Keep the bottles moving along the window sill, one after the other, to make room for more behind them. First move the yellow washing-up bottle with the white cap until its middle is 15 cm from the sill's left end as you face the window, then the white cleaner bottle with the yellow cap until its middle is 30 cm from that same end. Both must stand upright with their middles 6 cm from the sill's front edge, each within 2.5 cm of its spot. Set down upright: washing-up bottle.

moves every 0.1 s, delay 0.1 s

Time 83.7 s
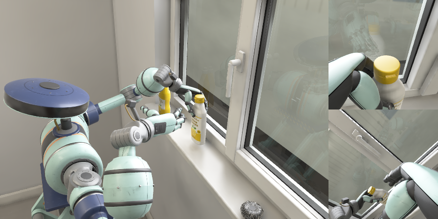C528 R497608459490516598599513508096t515488623i521606624m504606625r487607622e473661357 L535645527530580448413500451040t515481624i520427625m504426626r487427622e454656587

Re507501504 L471498542
L471496542
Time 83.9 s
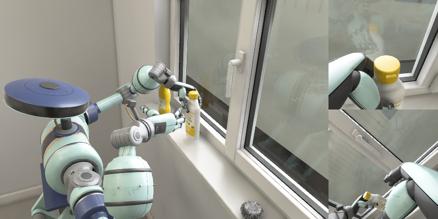C528 R497608459490516598599513508096t515488623i521606624m504606625r487607622e474661357 L529645537530580448413500451040t515481624i520427625m504426626r487427622e448658595

L472496542
L474498539
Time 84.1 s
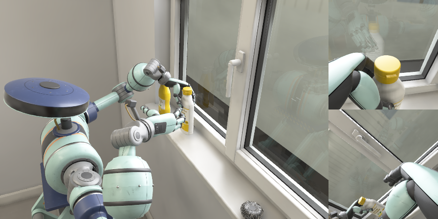C528 R497608459490516598599513508096t515488623i521606624m504606625r487607622e472661356 L523645546530580448413501451040t515481624i520427625m504426626r487427622e442659602

L479499531
L484500522
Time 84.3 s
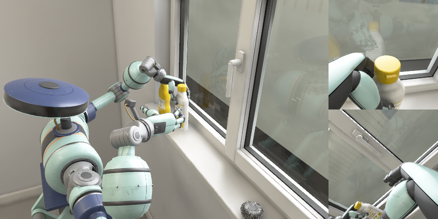C528 R497608459490517598599513508096t515488623i521606624m504606625r487607622e472661356 L518645555530580448413500451040t515481624i520427625m504426626r487427622e435661607

L490504512
L493508506
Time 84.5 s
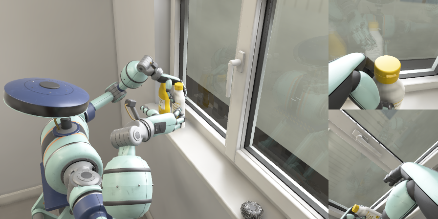C528 R497608459490517598599513508096t515488623i521606624m504606625r487607622e472661356 L516646559530580448413500451040t515481624i520427625m504426626r487427622e431663610

L496510502
L497509501
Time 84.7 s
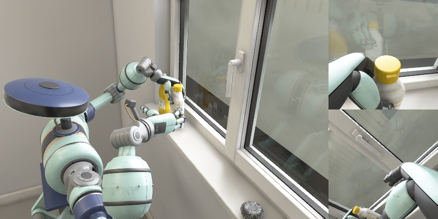C528 R497608459490517598599513508096t515488623i521606624m504606625r487607622e472661356 L515649560530580448413500451040t515481624i520427625m504426626r487427622e429665611

L498505499
L498501499500500501500
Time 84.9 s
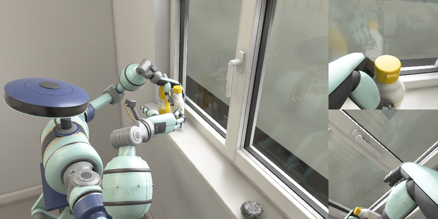C528 R497608459490517598599513508096t515488623i521606624m504606625r487607622e472661356 L515651560530580448413501451040t515481624i520427625m504426626r488427621e428666612

hold
hold
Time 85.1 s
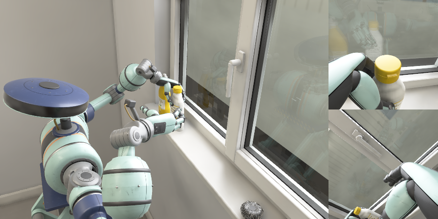C528 R497607458490516598599513508096t515488623i521606624m504606625r487607622e472661356 L515651560530580448413500451040t516481624i520427625m504426626r488427621e428667612

L498498501500500500500
hold
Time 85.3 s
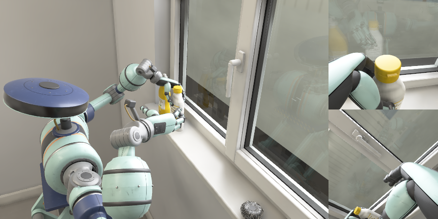C528 R497608458490516598599513508096t515488623i521606624m504606625r487607622e472661356 L515651560530580448413500451040t516481624i520427625m504426626r488427621e428666612

hold
hold
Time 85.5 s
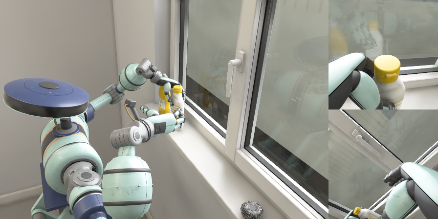C528 R497608459490516598599513508096t515488623i521606624m504606625r487607622e472661356 L515651560530580448413500451040t516481624i520427625m504426626r488428621e428666612

L498498500
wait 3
Lt500476495i500512498m499508498
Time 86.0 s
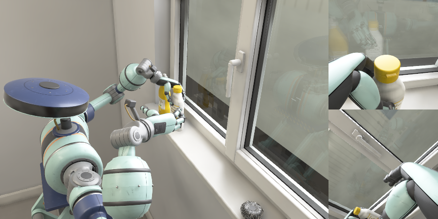C528 R497608459490516598599513508096t515488623i521606624m504606625r487607622e472661356 L515651560530580448413500451040t516481624i520427625m504426626r488428621e428666612

L498500499t500489498i500506499m500504499r500501500
Lt500501500i500500499m501500500r500499500
Li500499500m501499500
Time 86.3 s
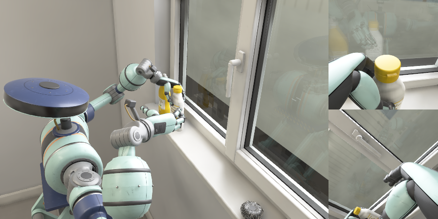C528 R497608458490516598599513508096t515488623i521606624m504606625r487607622e472661356 L515651560530580448413500451040t516482625i521427625m504426626r488427621e428666612

Lr500499500
Lt499500500i500499500m500499500r500499500
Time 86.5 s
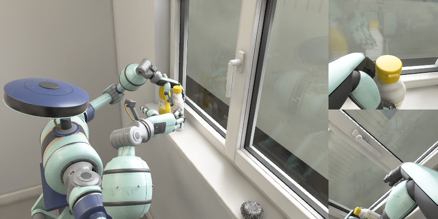C528 R497608458490516598599513508096t515488623i521606624m504606625r487607622e472661356 L514651560530580448413500451043t516484625i521426625m505425626r488427621e428667612

Lt500501500i500499500m500498500r500498500
Lt500504500i500495500m500495500r500494500
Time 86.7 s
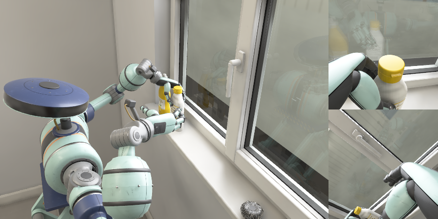C528 R497608459490516598599513508096t515488623i521606624m504606625r487607622e472661356 L514651560530580448413500451044t516485625i521425625m505425626r488426621e428667612

Lt499506499i500493500m500493499r500491500
Li500494500r500493500
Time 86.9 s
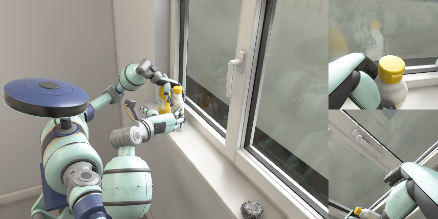C528 R497608459490516598599513508096t515488623i521606624m504606625r487607622e472661356 L514651560530580448413500451049t516486625i521423625m505422626r488423621e428667612

Lt499502500
Lt499499500
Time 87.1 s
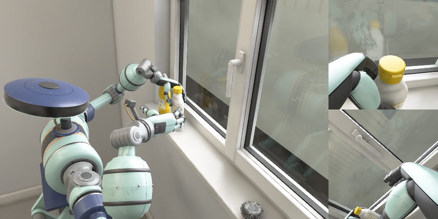C528 R497608459490516598599513508096t515488623i521606624m504606625r487607622e472661356 L515651561530580448413500451057t516490624i521419625m505418625r488418621e428667612

hold
L498494499t500502500i500496500m499497500r500496500
L498486500t500506500i500493500m499493500r500493500
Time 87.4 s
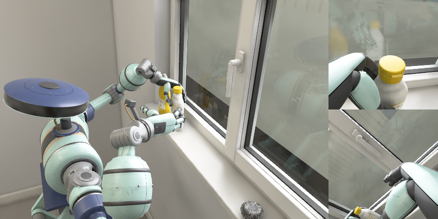C528 R497608459490516598599513508096t515488623i521606624m504606625r487607622e472661356 L514651560530580448413500451056t515489624i521418625m505418625r488418621e428667612

L497474503t500507500i500492500m500493500r500492500
L495463505r500495500
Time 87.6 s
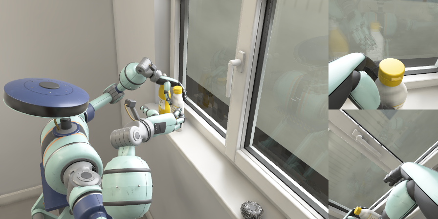C528 R497608459490517598599513508096t515488623i521606624m504606625r487607622e472661356 L514648561530580448413500451061t515491624i521415625m504415625r488414622e428665611

L493455506t500503500
L491454507
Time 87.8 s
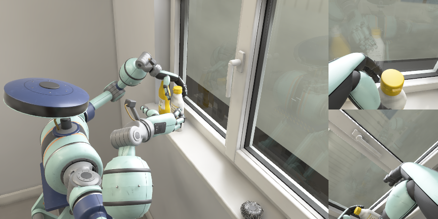C528 R497608459490516598599513508096t515488623i521606624m504606625r487607622e472661356 L514641562530580448413500451070t515495624i521410625m504411625r487410622e430660610

L484459505
L475466501
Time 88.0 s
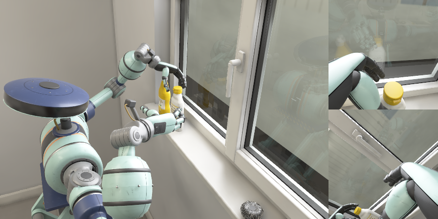C528 R497608459490516598599513508096t515488623i521606624m504606625r487607622e472661356 L512631564529580448413500451072t515497624i521410625m504410625r487409622e431654609

L466476496
L457485492
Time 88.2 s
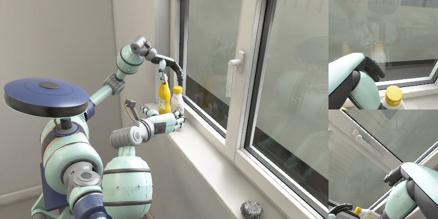C528 R497608459490516598599513508096t515488623i521606624m504606625r487607622e472661356 L507624564529580448413500451072t515497624i521410625m504410625r487409622e430650609

L454491491e480495510
L456493491e475492511
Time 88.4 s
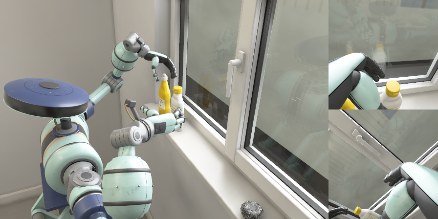C528 R497608459490516598599513508096t515488623i521606624m504606625r487607622e472661356 L499620563530580448413500451072t515497624i521410625m504410625r487409622e427648610

L464495492e481495508
L474497494
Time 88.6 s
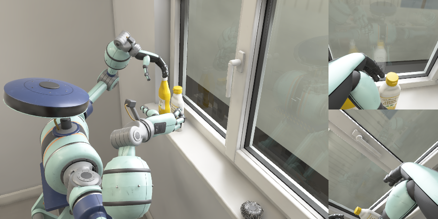C528 R497607459490516598599513508096t515488623i521606624m504606625r487607622e472661356 L489619561530580448413501451072t515497624i521410625m504410625r487409622e420645613

L485498496
hold
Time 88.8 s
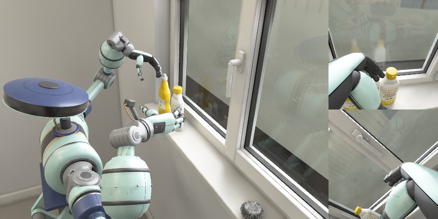C528 R497607459490516598599513508096t515488623i521606624m504606625r487607622e472660356 L483618560530580448413501451072t515497624i521410625m504410625r487409622e417644614

hold
hold
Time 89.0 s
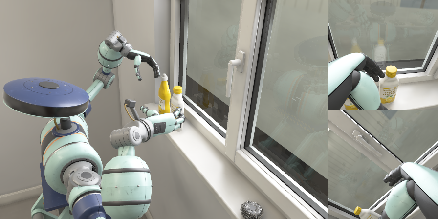C528 R497608459490516598599513508096t515488623i521606624m504606625r487607622e472660356 L482618559530580448413500451072t515497624i521410625m504410625r487409622e417644614

hold
hold
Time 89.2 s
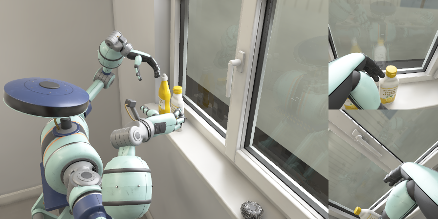C528 R497608459490516598599513508096t515488623i521606624m504606625r487607622e472660356 L482618559530580448413500451072t515497624i521410625m504410625r487409622e417644614

hold
hold
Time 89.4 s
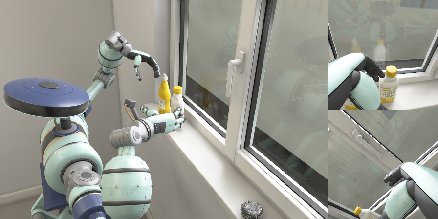C528 R497607459490516598599513508096t515488623i521606624m504606625r487607622e472660356 L482618559530580448413500451072t515497624i521410625m504410625r487409622e417644614

hold
hold
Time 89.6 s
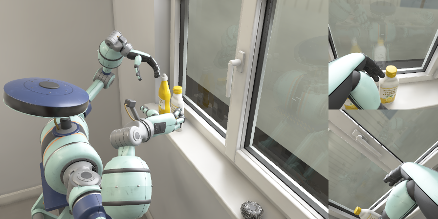C528 R497608459490516598599513508096t515488623i521606624m504606625r487607622e472660356 L482618559530580448413500451072t515497624i521410625m504410625r487409622e417644614

hold
hold
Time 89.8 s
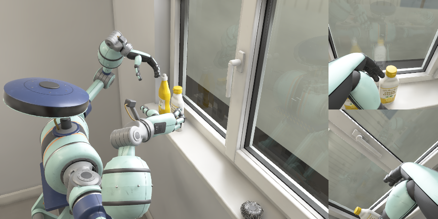C528 R497608459490516598599513508096t515488623i521606624m504606625r487607622e472660356 L482618559530580448413500451072t515497624i521410625m504410625r487409622e417644614

hold
hold
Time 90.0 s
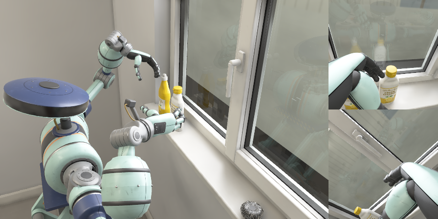C528 R497607459490516598599513508096t515488623i521606624m504606625r487607622e472660356 L482618559530580448413500451072t515497624i521410625m504410625r487409622e417644614

done
